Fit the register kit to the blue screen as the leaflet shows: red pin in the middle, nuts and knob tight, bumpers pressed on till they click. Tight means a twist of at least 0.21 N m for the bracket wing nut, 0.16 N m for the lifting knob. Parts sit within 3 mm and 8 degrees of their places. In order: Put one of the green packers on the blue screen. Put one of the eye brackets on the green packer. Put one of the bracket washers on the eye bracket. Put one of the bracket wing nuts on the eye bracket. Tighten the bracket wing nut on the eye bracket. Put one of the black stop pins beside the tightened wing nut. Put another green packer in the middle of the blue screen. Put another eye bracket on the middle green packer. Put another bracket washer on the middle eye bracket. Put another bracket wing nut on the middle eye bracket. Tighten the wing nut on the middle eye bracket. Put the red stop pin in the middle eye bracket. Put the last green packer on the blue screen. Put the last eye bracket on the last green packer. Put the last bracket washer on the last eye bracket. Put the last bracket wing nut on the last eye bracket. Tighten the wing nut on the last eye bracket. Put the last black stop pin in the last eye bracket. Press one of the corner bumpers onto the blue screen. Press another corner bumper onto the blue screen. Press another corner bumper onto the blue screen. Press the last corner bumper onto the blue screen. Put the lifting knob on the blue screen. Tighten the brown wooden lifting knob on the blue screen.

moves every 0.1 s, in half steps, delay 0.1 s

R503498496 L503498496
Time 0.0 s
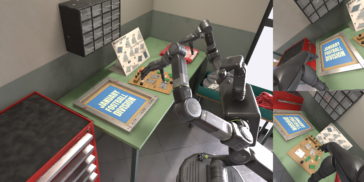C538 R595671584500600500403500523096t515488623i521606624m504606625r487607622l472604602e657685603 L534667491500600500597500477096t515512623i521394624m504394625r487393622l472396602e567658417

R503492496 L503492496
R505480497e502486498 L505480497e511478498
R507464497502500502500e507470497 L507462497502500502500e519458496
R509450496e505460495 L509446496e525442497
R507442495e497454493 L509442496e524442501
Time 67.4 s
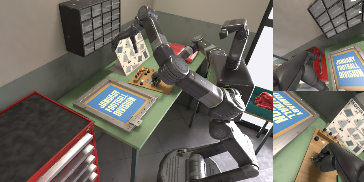C538 R550739575500600500414500551000t515539624i516553625m506544571r490540562l480539557e627664612 L493627496500600500598500482096t515512623i521394624m504394625r487393622l472396602e545613425

R490430478m500500497r500500497l500500498
R477412449e458482496
R460424413m500500497r500501497l500501498
R443454383
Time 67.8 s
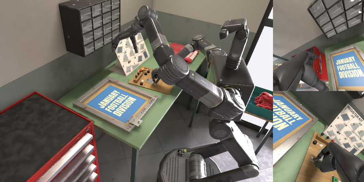C538 R548729571500600500414500552000t515539624i516553625m506544567r491540559l479539554e625662612 L493627496500600500598500482096t515512623i521394624m504394625r487393622l472396602e545613425

R435484363t502508498m500500497l500501498
R432496358e339524426
R430498356m500501498r499501499l500501499e346518411
R432496356
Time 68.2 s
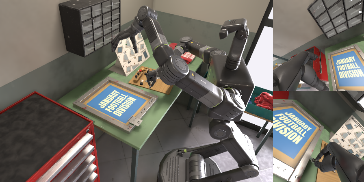C538 R536723548500600500414500551000t515539624i516553625m506544564r491541557l479540552e598666603 L493628496500600500598500482096t515512623i521394624m504394625r487393622l472396602e545613425

R434498359500498500500
R434496357r500502499l500501499e391516379
R434498359e405510371
R432496356e418506366
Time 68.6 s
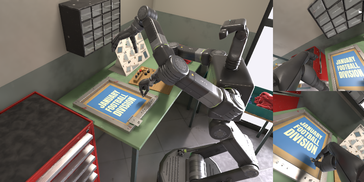C538 R523723521501600500414501551000t515539624i516553625m506545563r490542556l478541551e573669582 L493627496500600500598500482096t515512623i521394624m504394625r487393622l472396602e545613425

R437498363e436506367
R441498372e449502372
R450498392
R458496414
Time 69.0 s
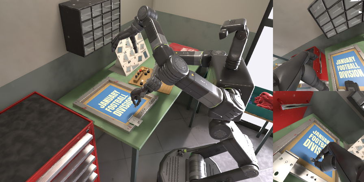C538 R510723495501600500414501551000t515539624i516553625m506545563r490543556l478542551e559670556 L493627496500600500598500482096t515512623i521394624m504394625r487393622l472396602e545612425

R471500441
R483508464
R491512482
hold
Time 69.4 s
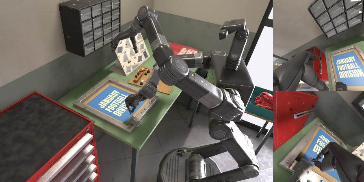C538 R504724481501600500414500551000t515539624i516553625m506545563r490543556l478542551e556671541 L493627496500600500598500482096t515512623i521394624m504394625r487393622l472396602e545613425

hold
hold
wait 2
R504498503
R504500503
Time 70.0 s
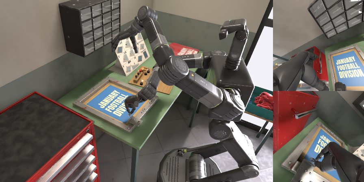C538 R503725480500600500414500551000t515539624i516553625m506545563r490543556l478542551e556671540 L493627496500600500598500482096t515512623i521394624m504394625r487393622l472396602e545613425

hold
hold
hold
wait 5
R513498496
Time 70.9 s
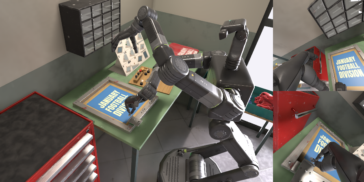C538 R503725481500600500414500551000t515539624i516553625m506545563r490543556l478542551e556671541 L493627496500600500598500482096t515512623i521394624m504394625r487393622l472396602e545613425

R522498490500502500500t502508497i501493498
R529500485
R527502485500504500500
R523504488
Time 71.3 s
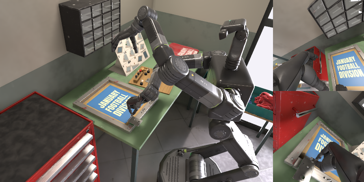C538 R507725479500600500414500552000t515540624i516553626m506545563r490543556l478542551e556672540 L493627496500600500598500482096t515512623i521394624m504394625r487393622l472396602e545613425

R518506491
R513508494e501502496
R511510496e501500496
hold
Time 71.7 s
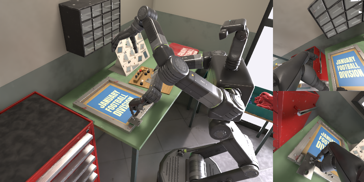C538 R510727477500600500415500553000t515540624i516553626m506545563r490543556l478542551e556673539 L493627496500600500598500482096t515512623i521394624m504394625r487393622l472396602e545613425

hold
hold
R502502500
R502504500
R502506500
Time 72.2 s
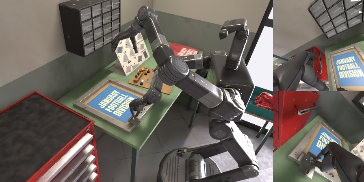C538 R510728477500600500415500553000t515540624i516553626m506545563r490543556l478542551e556673539 L493627496500600500598500482096t515512623i521394624m504394625r487393622l472396602e545612425

R502506500
hold
hold
hold
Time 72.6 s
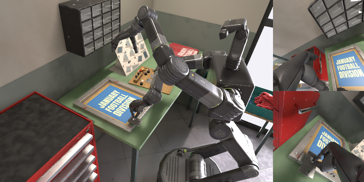C538 R510730477500600500415500553000t515540624i516553626m506545563r490543556l478542551e556674538 L493627496500600500598500482096t515512623i521394624m504394625r487393622l472396602e545612425

hold
R502500502
R502502502
R502504500
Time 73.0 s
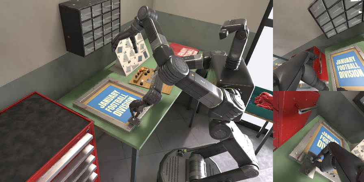C538 R510730477500600500415500553000t515540624i516553626m506545563r490543556l478542551e556674538 L493627496500600500598500482096t515512623i521394624m504394625r487393622l472396602e545612425

R502502500
hold
hold
Rt502506498i501494498
Rt500502499i500498499
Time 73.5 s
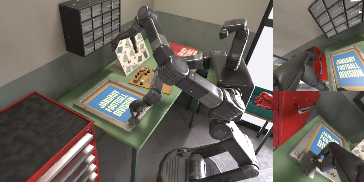C538 R510730477500600500415500553000t515539624i516553626m506545563r490543556l478542551e557675538 L493627496500600500598500482096t515512623i521394624m504394625r487393622l472396602e545612425

Rt500499500i500501500
Rt500499500i500502500
Rt501498500i500502500
Rt500498500i499503500
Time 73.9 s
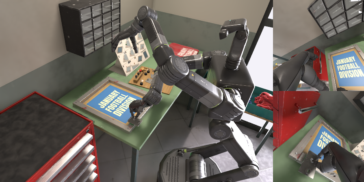C538 R510730477500600500415500553000t514537624i516554626m506545563r490543556l478542551e557675538 L493627496500600500598500482096t515512623i521394624m504394625r487393622l472396602e545612425

Rt500494500i499507500m500500502r500499501l500499501
Rt500493500i499508500m500499505r500499502
Rt500496500m500499504r500498506l500499504
Rm500499506r500499505l501497505
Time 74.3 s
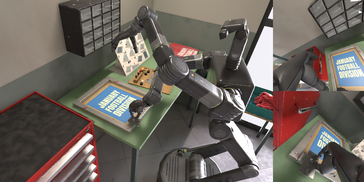C538 R510730477500600500415500553006t514531624i516561625m506544566r490542557l478541551e557675538 L493627496500600500598500482096t515512623i521394624m504394625r487393622l472396602e545612425

Rm500500505r500497505l501498506
Rm500500505r500498503l501499504
R502496500m500500502r500499503l500501503
R502490500m500500502l500500502
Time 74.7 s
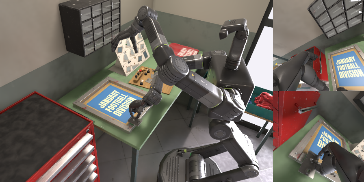C538 R510730477500600500415500553007t515531624i515563626m506544572r490539563l479539558e557675538 L493627496500600500598500482096t515512623i521394624m504394625r487393622l472396602e545612425

R502486500
R502488500r500501501
Rm500500501r500501501
Rr500501501
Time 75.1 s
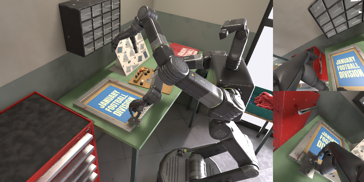C538 R510729477500600500415500553007t515531624i515563626m507543574r490540565l478539559e556674538 L493627496500600500598500482096t515512623i521394624m504394625r487393622l472396602e545612425

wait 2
R502494500500486500500
R502490498500466500500
R498488489500438502500e501480545
R498490481500416500500e504478554
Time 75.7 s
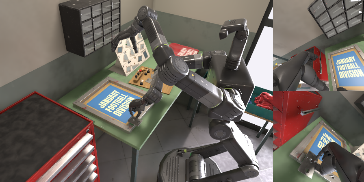C538 R510728476500600500411500545007t515531624i515563626m507543574r490540566l478539559e556673541 L493627496500600500598500482096t515512623i521394624m504394625r487393622l472396602e545612425

R497494483500408500500e508478563
R502496492498406500500e513484568
R502496498498408500500e516484566
R502496502498408500500
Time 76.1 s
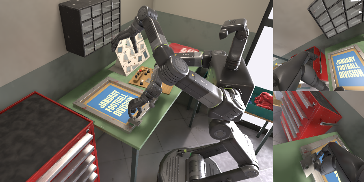C538 R510727473501600501401501489007t515531624i515563626m507543574r490540566l478539559e558669551 L493627496500600500598500482096t515512623i521394624m504394625r487393622l472396602e545612425

R502498500498408500500
R502498500498408502500e508480532
R500498500498412502500
R500496500498420502500
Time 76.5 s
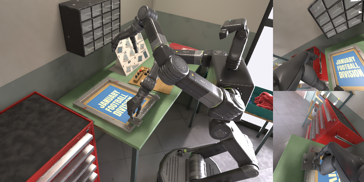C538 R510727474501600501425501434007t514531624i515563626m507543574r490540566l478539559e560666560 L493627496500600500598500482096t515512623i521394624m504394625r487393622l472396602e545612425

R500498500498422500500
R502498500498422500500
R502498498500418500500i500499500
R502498498500414500500
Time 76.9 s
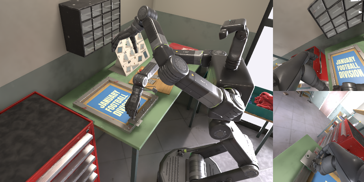C538 R509727474500600500468500405007t514531624i515563626m507543574r490540566l478539559e560668559 L493627496500600500598500482096t515512623i521394624m504394625r487393622l472396602e545612425

R502502498500414500500e483518429
R502508498498426500500
R502514500500450502500
R502520500500480500500
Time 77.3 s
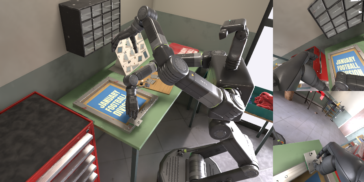C538 R509728473501600500521500402007t514531624i515562626m507543574r490540566l478539559e557672548 L493627496500600500598500482096t515512623i521394624m504394625r487393622l472396602e545613425

R502520502502516500500
R502512502502556500500
R502504502502582502500e516486574
R502498502500588502500
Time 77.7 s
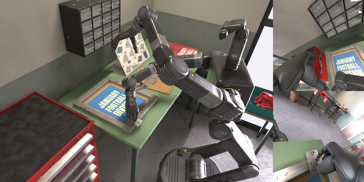C538 R509732473501600501516501401007t514531624i515562626m507543574r490540566l478539559e558674549 L493627496500600500598500482096t515512623i521394624m504394625r487393622l472396602e545612425

R502498500500586502500t501500501
R502498500498582500500e509478538
R502498500498578500500t501500500e512510525
R502498500498582500500e514546511
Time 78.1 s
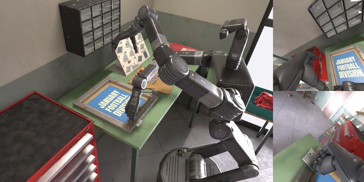C538 R510732474500600501461501408008t515531625i516563626m507543574r490540566l478539559e560669559 L493627496500600500598500482096t515512623i521394624m504394625r487393622l472396602e545612425

R502498500500590500500
R500498500500596500500
R500496500502598502500i499499499
R500498500502600502500
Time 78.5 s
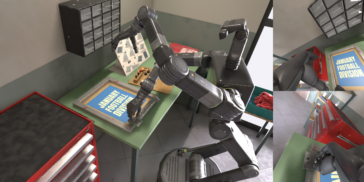C538 R510732474501600500417501444008t515531624i516563626m507543574r490540566l478539559e562676560 L493627496500600500598500482096t515512623i521394624m504394625r487393622l472396602e545613425

R500498500502600502500i499499499
R500498500500598500500
R500496500500598500500t500503499i500498499e488518414
R502498500502598500500t501507498i501494498m500500498r500500498l501501499e487500410
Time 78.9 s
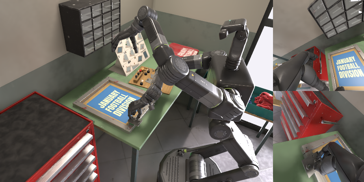C538 R509732473500600499400500506008t515530624i515562625m507544574r490540566l478539559e560682548 L493627496500600500598500482096t515512623i521394624m504394625r487393622l472396602e545612425

R502498500502598500500t501512497i501490498m500500497r500500497l501500497e488488406
R502496500502598500500t502515496i502487496m500500497e490476406
R502496500502598500500t502514495m500500497r500500497l501500497e494472407
R502498500502600500500t502511497i501492497m500500497r500500497l501500497e498468406
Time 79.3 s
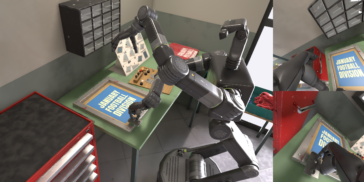C538 R509732474500600499424500565002t514534623i516558624m507544572r490540563l479539557e558681531 L493627496500600500598500482096t515512623i521394624m504394625r487393622l472396602e545612425

R502498500500598500500t502506499i500496499m500500497e502466407
R502496500500580500500t502503500i500499500m500500497r500500497l500500498
R502496502500546500500t503502500i500500501m500500497r499501498l500501499
R504498503i500499500
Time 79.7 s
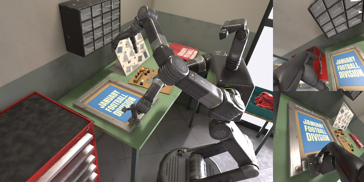C538 R509732473500600500476500597002t513534624i516559625m507544568r491540560l479539554e558675514 L493627496500600500598500482096t515512623i521394624m504394625r487393622l472396602e545612425

Rt503501500i500499500m499500500r499501501l500501501
Rt502501500i500501500m500500502r500500502
R502498500500498500500t501500500m500500503r500500503l500500502
R502492500500486500500m500500503l500499502
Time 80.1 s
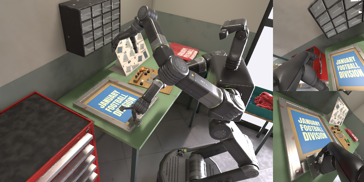C538 R510732474500600500483500599004t515533624i516559625m506544567r490541560l479540554e559675512 L493627496500600500598500482096t515512623i521394624m504394625r487393622l472396602e545612425

R502486500500470500500t501500500i499501500m500500503r500500502l500499502e490486531
R502482502500446502500r500500502e485480554
R501480504500430500500t500499500m500500502l501500501e485476568
R502482502500414500500t500498500i500502500m500500502r500500502l500500502e486476581
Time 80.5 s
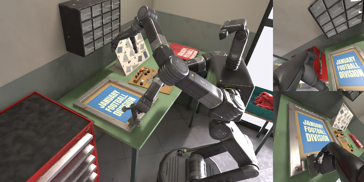C538 R510730473500600500466500594004t515533624i515561625m507544571r490541563l478539557e557673517 L493627496500600500598500482096t515512623i521394624m504394625r487393622l472396602e545613425

R502486502500406500500m500500502r500500502
R502490500500402500500i500501500m500500502r500500502l500500502e498496593
R502492502498404500500e504502593
R504498501498404500500e509498589
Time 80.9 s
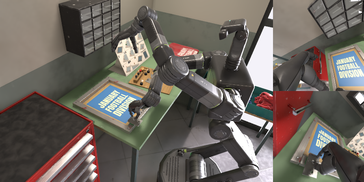C538 R509727473500600501419499558007t515531624i516563625m507544573r490541565l478539559e555669533 L493627496500600500598500482096t515512623i521394624m504394625r487393622l472396602e545613425

R502498502500404500500
R502498500500404500500
R502498500498404500500e516484574
R502498500498404500500
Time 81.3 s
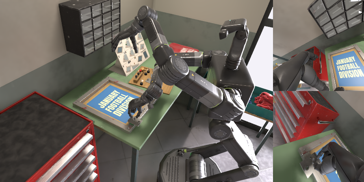C538 R509727474500600501400500498007t515531624i516563625m507544574r490541566l478539559e557668550 L493627496500600500598500482096t515512623i521394624m504394625r487393622l472396602e545612425

R502496502498404500500
R502498502498410500500
R500498500498416500500
R498498500498420500500
